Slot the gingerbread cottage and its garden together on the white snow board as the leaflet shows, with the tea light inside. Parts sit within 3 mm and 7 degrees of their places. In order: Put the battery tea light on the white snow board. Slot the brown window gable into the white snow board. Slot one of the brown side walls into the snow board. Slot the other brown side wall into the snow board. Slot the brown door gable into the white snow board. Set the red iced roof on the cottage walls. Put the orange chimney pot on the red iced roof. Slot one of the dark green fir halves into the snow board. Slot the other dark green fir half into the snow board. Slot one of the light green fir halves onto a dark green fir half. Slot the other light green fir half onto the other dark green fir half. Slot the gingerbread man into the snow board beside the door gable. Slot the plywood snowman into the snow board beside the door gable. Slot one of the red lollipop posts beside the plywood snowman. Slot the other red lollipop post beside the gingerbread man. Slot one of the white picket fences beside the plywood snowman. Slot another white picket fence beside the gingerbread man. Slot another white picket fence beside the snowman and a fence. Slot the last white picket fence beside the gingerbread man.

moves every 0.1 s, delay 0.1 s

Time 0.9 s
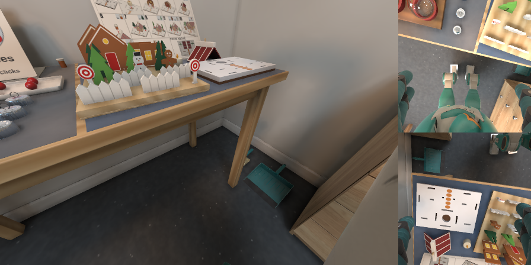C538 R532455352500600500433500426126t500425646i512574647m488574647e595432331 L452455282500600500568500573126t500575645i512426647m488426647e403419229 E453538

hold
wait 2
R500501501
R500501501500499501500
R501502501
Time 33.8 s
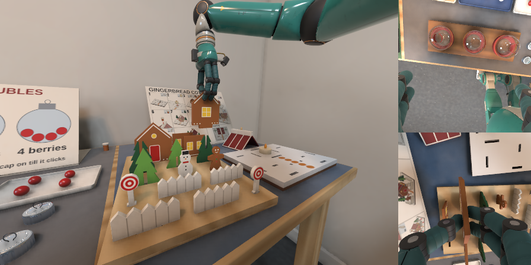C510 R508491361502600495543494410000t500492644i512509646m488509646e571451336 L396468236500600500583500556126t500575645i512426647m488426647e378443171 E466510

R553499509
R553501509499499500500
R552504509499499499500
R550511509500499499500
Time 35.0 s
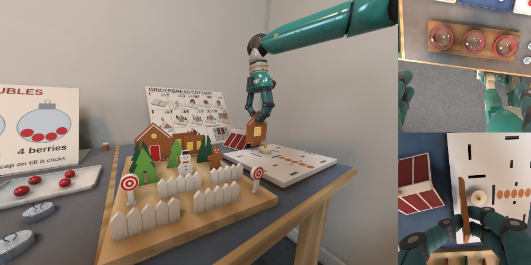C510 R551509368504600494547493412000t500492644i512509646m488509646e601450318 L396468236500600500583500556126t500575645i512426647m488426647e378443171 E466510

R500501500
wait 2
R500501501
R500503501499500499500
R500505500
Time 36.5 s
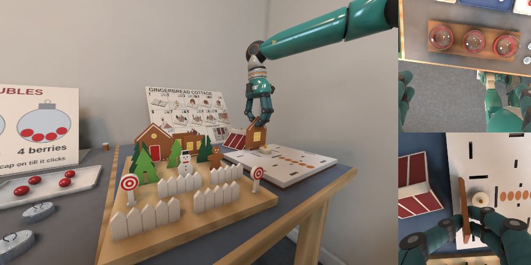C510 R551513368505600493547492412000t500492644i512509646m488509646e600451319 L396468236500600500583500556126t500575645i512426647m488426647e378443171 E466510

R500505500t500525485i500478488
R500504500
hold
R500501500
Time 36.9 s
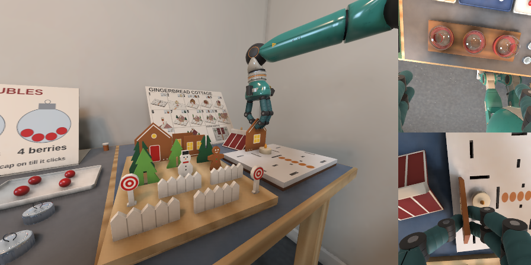C510 R551515368505600493547492412000t500492644i512508646m488509646e600451319 L396468236500600500583500556126t500575645i512426647m488426647e378443171 E466510

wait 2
Rt500513494i500489495m500489495
Rt500501500i500499500m500499500
Rt500499500i500501500m500501500
Rt500497500i500502500m500502500
Rt500497499i500503499m500503499
Rt500494500i500506500m500506500
hold
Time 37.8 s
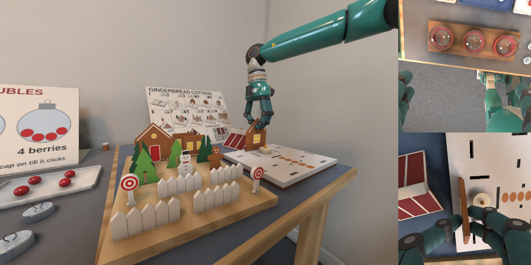C510 R551515368505600493547492412007t500488645i512512646m488512646e600451319 L396468236500600500583500556126t500575645i512426647m488426647e378443171 E466510

hold
Rt500498500
hold
R500497500
R500491500
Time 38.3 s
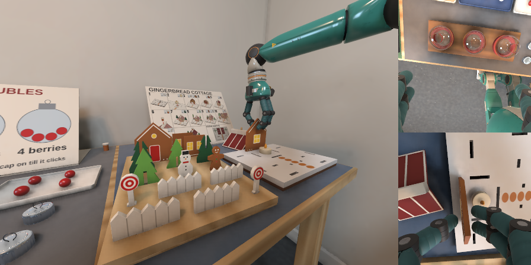C510 R551515368505600493547492412016t500483645i512516646m488516646e600451319 L396468236500600500583500556126t500575645i512426647m488426647e378443171 E466510

R498483500
R495475500
R488473499
R480477499500501500500
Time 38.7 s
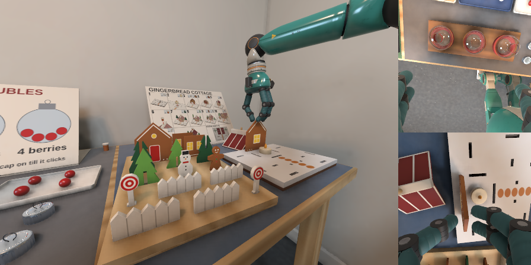C510 R550506368504600493546492412016t500483645i512516646m488516646e600451319 L396468236500600500583500556126t500575645i512426647m488426647e378443171 E466510

R470486499e484500513
R461496498500501500500
R455503497501502501500
R451508497
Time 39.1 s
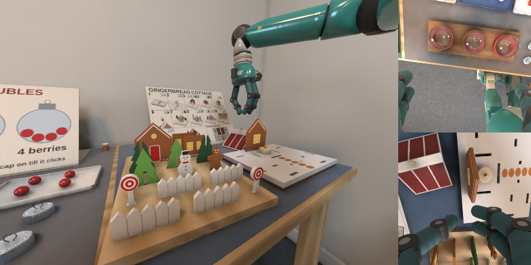C510 R536502367504600494545492411016t500483645i512516646m488516646e593451325 L396468236500600500583500556126t500575645i512426647m488426647e378443171 E466510

R449509497500502501500
R448509498
R448509498501502500500
R449509497
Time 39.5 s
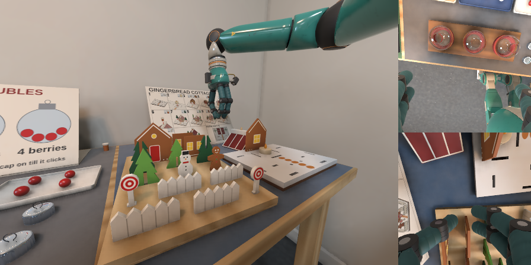C510 R513506366503600494543493410016t500483645i512516646m488516646e579455334 L396468236500600500583500556126t500575645i512426647m488426647e378443171 E466510

R451510497501502501500
R452512497e462505509
R459518498501501501500
R471525498
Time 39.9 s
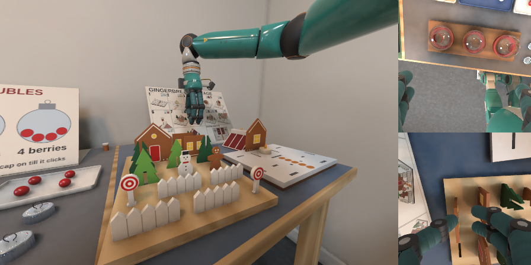C510 R492510365502600495541494409016t500483645i512516646m488516646e561458339 L396468236500600500583500556126t500575645i512426647m488426647e378443171 E466510

R483527499
R492524500
R496519500
R499514500
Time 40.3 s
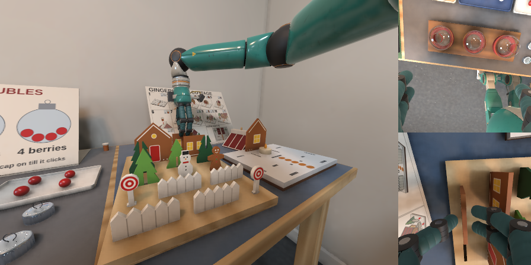C510 R485521365502600495540495409016t500483645i512516646m488516646e554463341 L396468236500600500583500556126t500575645i512426647m488426647e378443171 E466510

R500509500
hold
R500500500500501500500
hold
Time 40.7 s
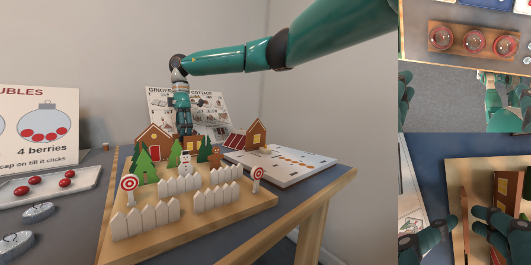C510 R485524365502600495540495409016t500483645i512516646m488516646e554465341 L396468236500600500583500556126t500575645i512426647m488426647e378443171 E466510

R500500500
Rt500504500i500495500m500495500
hold
Rt500504500i500495500m500495500
Rt500504500i500495500m500495500
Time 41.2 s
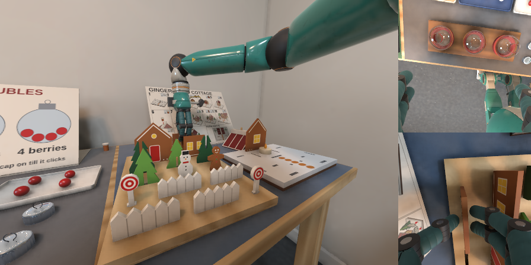C510 R485524365502600495540495408011t500485645i512513647m488513647e554465341 L396468236500600500583500556126t500575645i512426647m488426647e378443171 E466510

Rt500504500i500495500m500495500
Rt500504500i500495500m500495500
Rt500499500i500499500m500499500
Rt500510495i500492496m500492496
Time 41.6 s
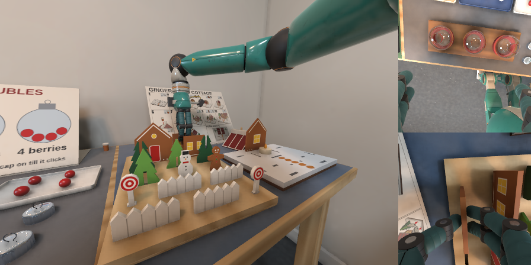C510 R485524365502600495540495408003t500489646i512509647m488509647e554465341 L396468236500600500583500556126t500575645i512426647m488426647e378443171 E466510

Rt500521489i500484492m500484492
Rt500528483i500479488m500479488
R500497500t500526484i500480489
R500492500i500479489m500479489
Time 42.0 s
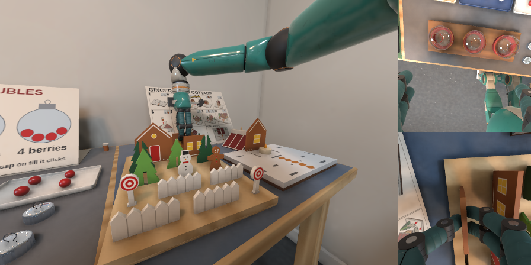C510 R485524365502600495540495408000t500491644i512508646m488508646e554465341 L396468236500600500583500556126t500575645i512426647m488426647e378443171 E466510

R500487500
R501484500500499500500t500525485
R505479500500497500500
R510474500500494500500
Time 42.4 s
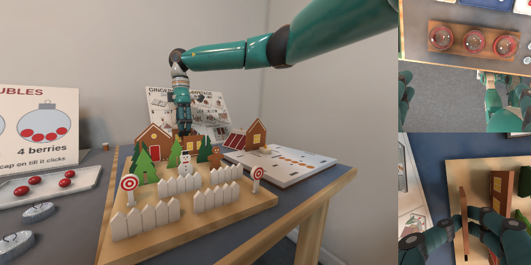C510 R485519365502600495540495409000t500491644i512508646m488508646e554463341 L396468236500600500583500556126t500575645i512426647m488426647e378443171 E466510

R517473499500490500500
R525476499500486500500
R529480500500483499500
R531484500500482499500
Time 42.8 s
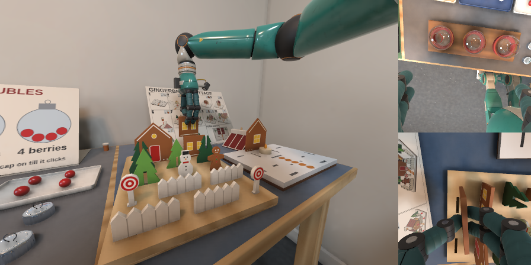C510 R492509365502600496553495415000t500491644i512508646m488508646e560458340 L396468236500600500583500556126t500575645i512426647m488426647e378443171 E466510

R531487499499481500500
R532489499499481500500
R532489500500482499500
R532490500500482499500
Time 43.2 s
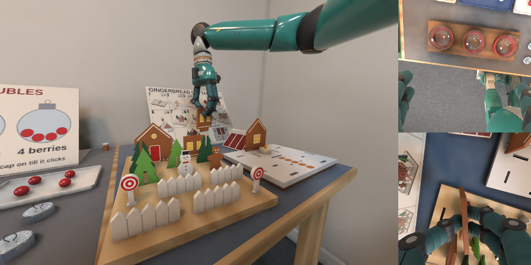C510 R506503364504600497574495433000t500491644i512508646m488508646e571455337 L396468236500600500583500556126t500575645i512426647m488426647e378443171 E466510

R531490499499481500500
R532490499499481500500
R532489500500482499500
R532490500500482499500
